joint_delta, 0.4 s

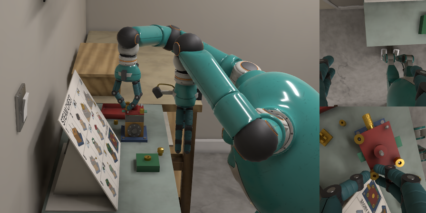R joints 129 62 -72 98 108 -100 -98, 501 -122 128, 0 0 -100, -97 24 0, 5, tips 0 -12 145, 12 9 146, -12 11 146. L joints 143 106 -67 125 -48 113 -30, 316 309 220, 0 -1 -100, 0 -100 1, 126, tips 0 75 145, 12 -74 147, -12 -74 147. Torso joints 352. Camera 350 1574 792, 2 -93 -36, -100 -4 4

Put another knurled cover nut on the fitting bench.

R524526517519532473564495t500506497i500495498m500493498 L500500500500501500501500
